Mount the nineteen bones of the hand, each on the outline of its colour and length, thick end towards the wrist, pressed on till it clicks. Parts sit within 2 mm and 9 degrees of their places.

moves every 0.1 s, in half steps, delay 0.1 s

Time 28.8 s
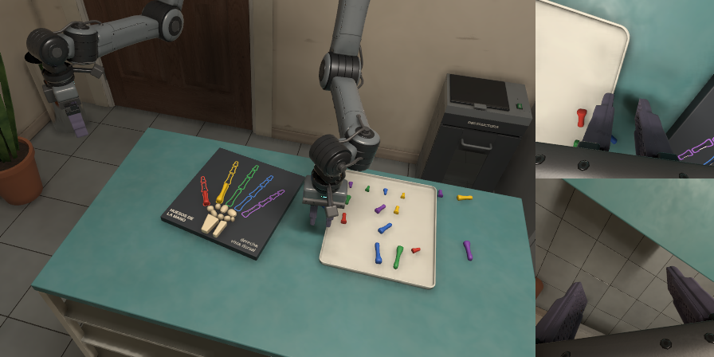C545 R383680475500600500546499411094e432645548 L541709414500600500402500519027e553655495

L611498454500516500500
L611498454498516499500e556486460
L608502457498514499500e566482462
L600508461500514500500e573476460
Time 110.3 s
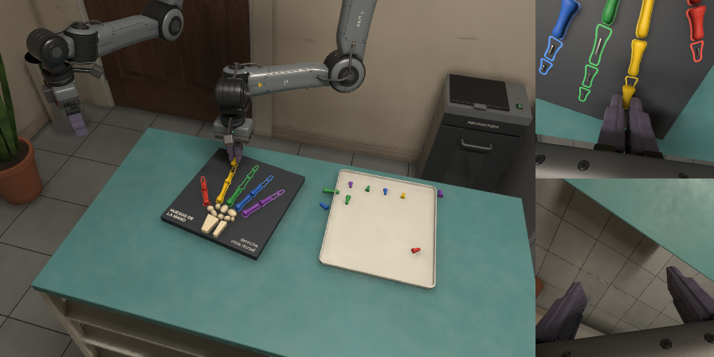C545 R382680475500600500546500411094e432645548 L484711474500600500403500526009e556657501

L500508500e500504519
Le503502510
hold
hold
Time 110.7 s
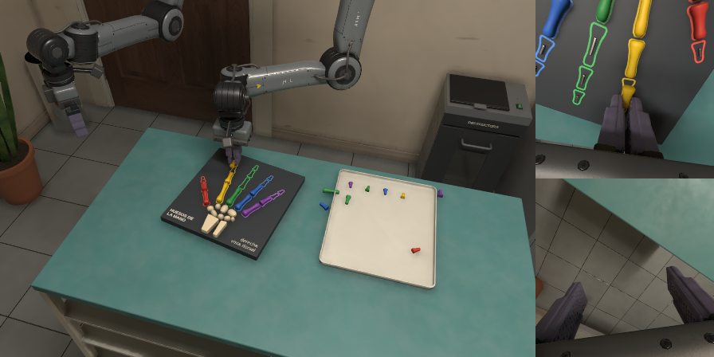C545 R383680475500600500546500411094e432645548 L483713474500600500403500526009e555658506

hold
L500500500
L500502500
L500508500
L500514500
L499514502500498500500
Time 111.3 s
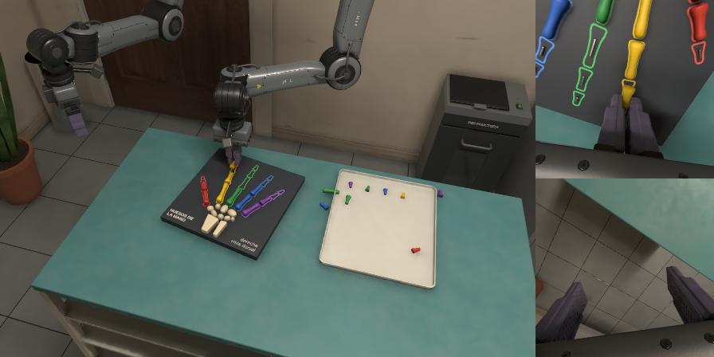C545 R383680475500600500546500411094e432645548 L483714474500600500403500526009e555658507

L500512500
L500510500500500500500
L500508500
L500508500
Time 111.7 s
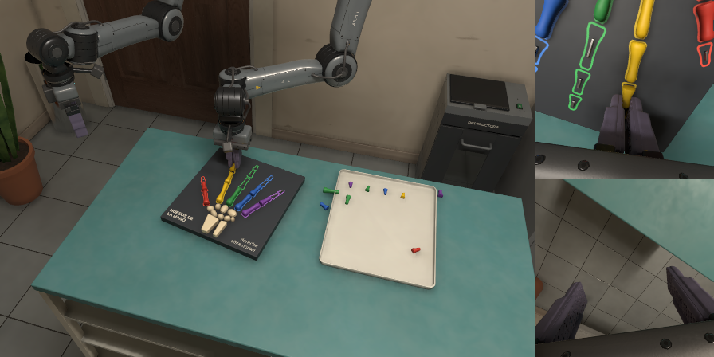C545 R383680475500600500546500411094e432645548 L483717474500600500403500525009e553658511

L500506500
hold
hold
L504508501
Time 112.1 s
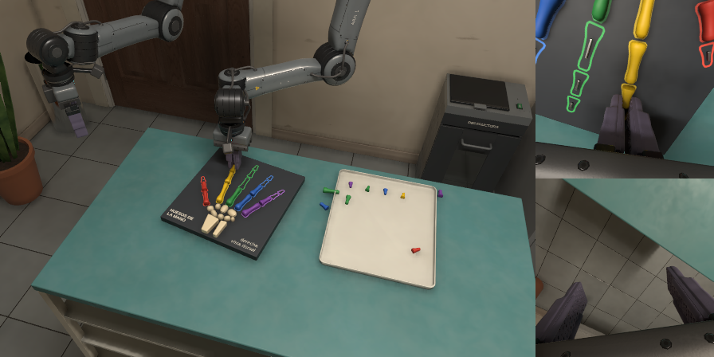C545 R383680475500600500546500411094e432645548 L483718474500600500403500525009e552658512

L506512502
L507516505
L509520505
L509522505
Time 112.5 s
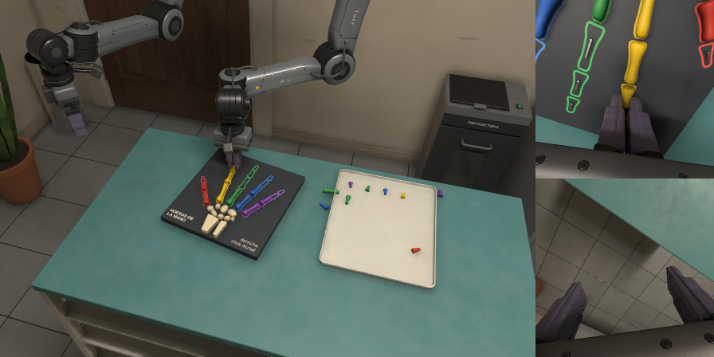C545 R382680475500600500546499411094e432645548 L483718474499600499403499525009e552658513

hold
L506510502
L502500501503500497510
L500498500503500499508
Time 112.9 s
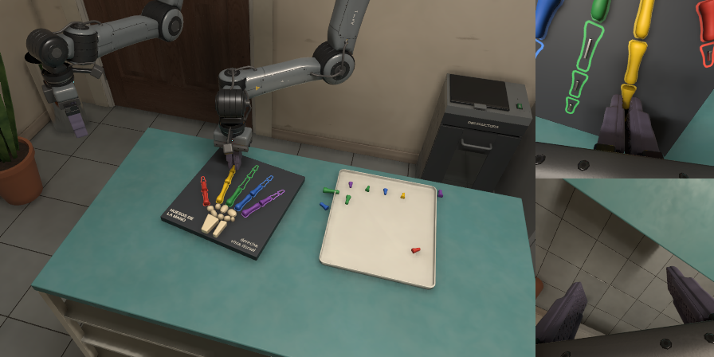C545 R382680475500600500546500411094e432645548 L483719474500600499403500526009e552659514

hold
hold
hold
hold
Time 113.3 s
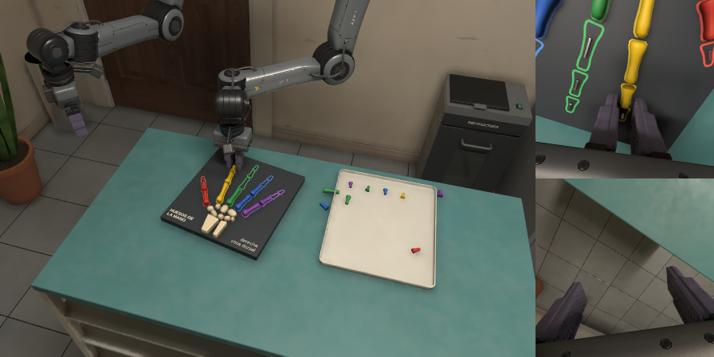C545 R383680475500600500546500411094e432645548 L483718474500600500403500526017e551658513

hold
hold
L500492500
L500484500
L501474498
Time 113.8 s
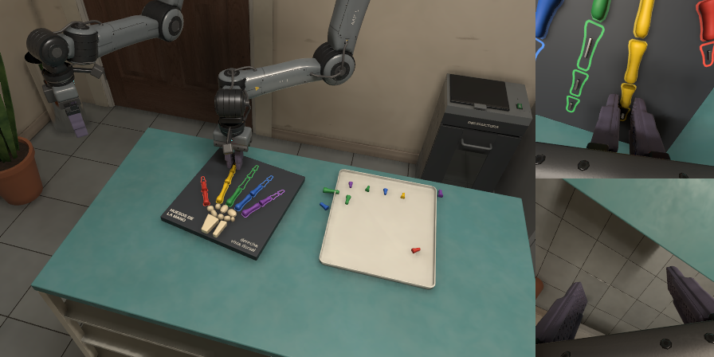C545 R383680475500600500546500411094e432645548 L483718474500600500403500526017e552658512

L503466499500502500510
L510466495501510498500
L521472488501520498500
L537484479500540500500
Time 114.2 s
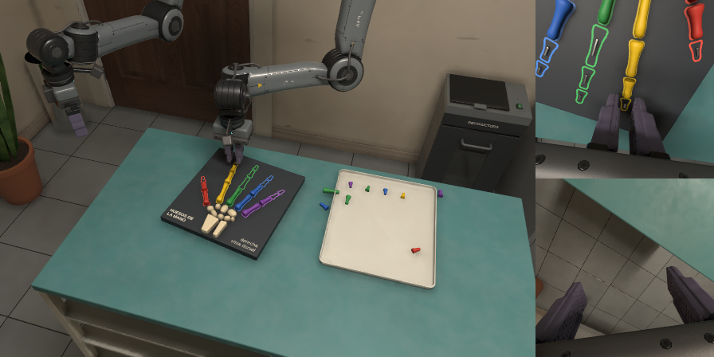C545 R383680475500600500546500411094e432645548 L484711473500600500404500529017e557657502

L554494472500558500500
L569498465502572501500
L578500457502582501500
L581502456500586500500
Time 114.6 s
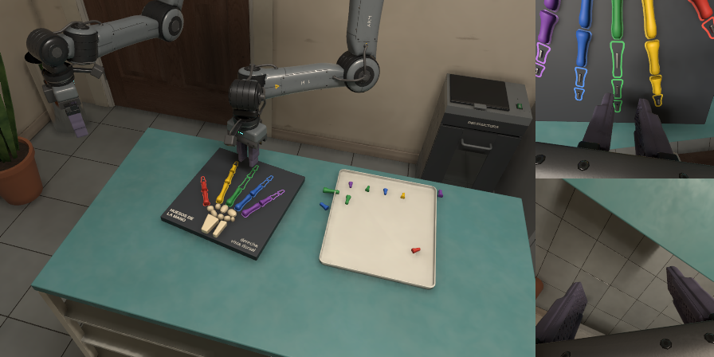C545 R383680475500600500546500411094e432645548 L495708467500600500424500565027e568658503

L578500457498586499500
L578500457498586499500
L581502456500586500500
L581502456500586500500
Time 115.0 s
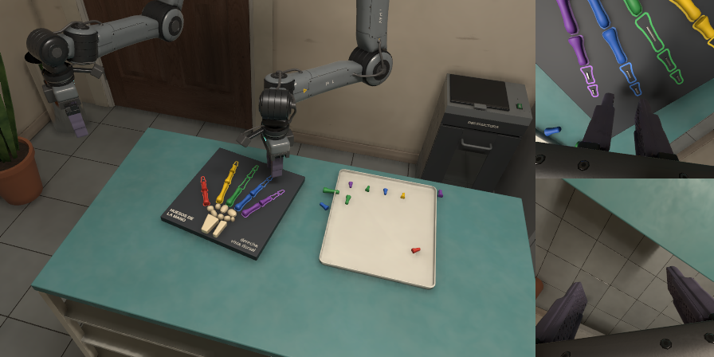C545 R383680475500600500546499411094e432645548 L513708458500600500480500598027e577659512

L579500455500586500500
L576504457500584500500
L573510460498580499500
L559520470498564499500
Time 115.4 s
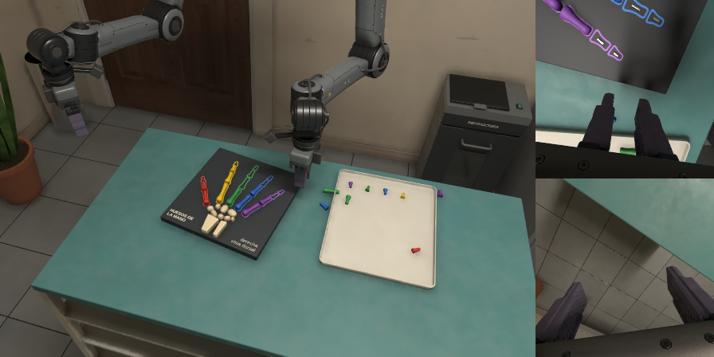C545 R383680475500600500546499411094e432645548 L531709448500600500544500590027e577659522

L544526477500548500500
L524528485500530500500
L511524491498514499500
L503516497
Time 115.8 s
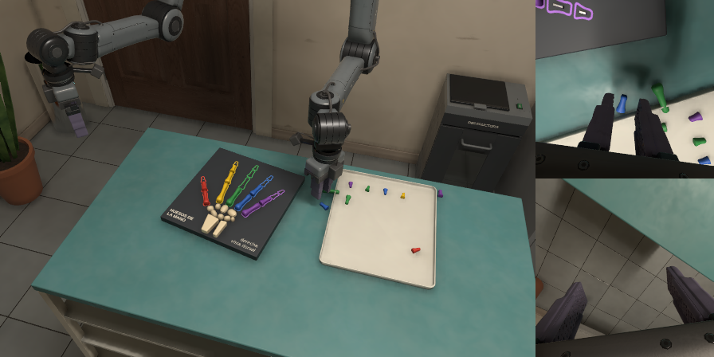C545 R383680475500600500546500411094e432645548 L541714443499600500575500566027e571660526

L500510500
L500504500
L500500500
hold
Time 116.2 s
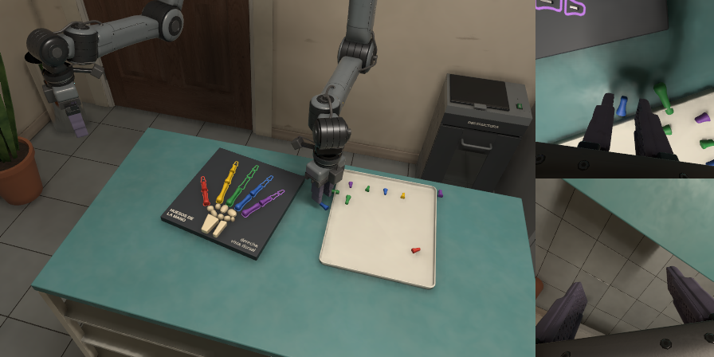C545 R383680475500600500546500411094e432645548 L542717443500600500576500565027e570660527

hold
hold
L500508500
L501518498500502500500
L499524497
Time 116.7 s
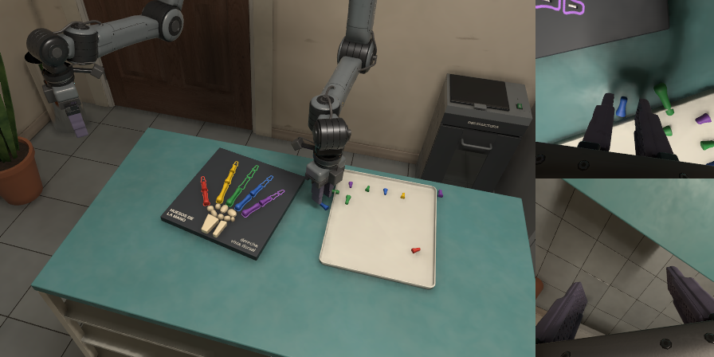C545 R383680475500600500546500411094e432645548 L542718442500600499576501565027e570660527

L498526499
L500522500
L502514501
L500506500
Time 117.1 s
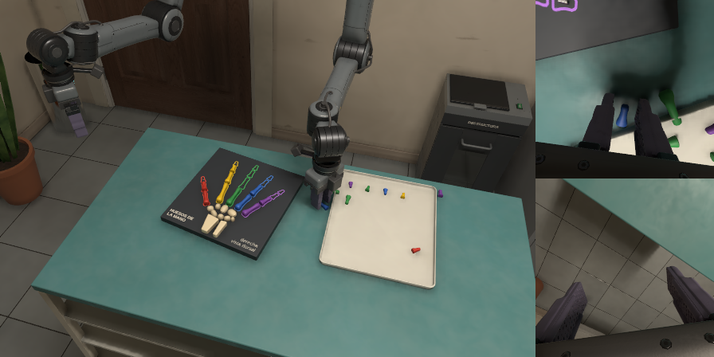C545 R383680475500600500546500411094e432645548 L542723442500600500576501564027e567660527

hold
hold
L502500501500500500473
hold
hold
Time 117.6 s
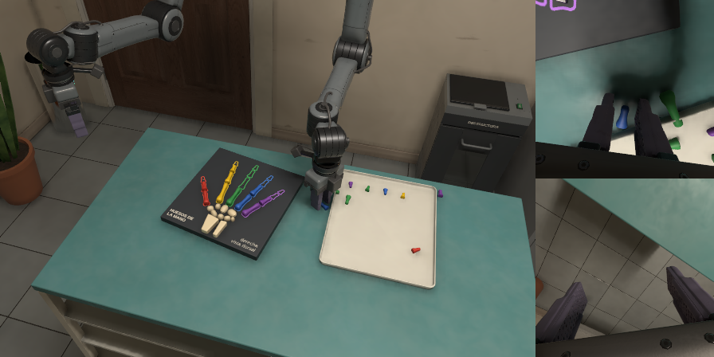C545 R383680475500600500546500411094e432645548 L542723442500600500576501564027e566660528

hold
hold
hold
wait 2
L500492500
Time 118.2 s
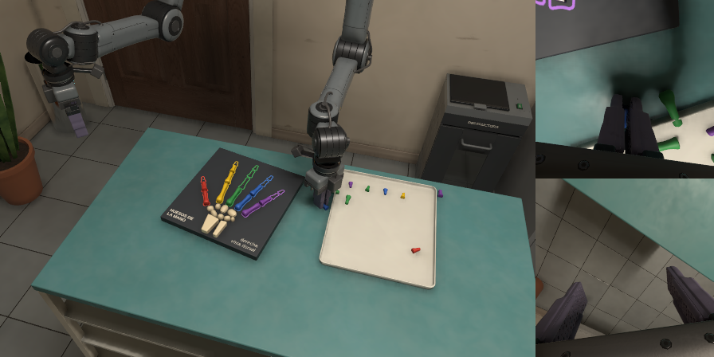C545 R383680475500600500546500411094e432645548 L542723442500600500576501564009e566660528

L500482500
L500470500500502500500
L497460501
L490456503500510500500
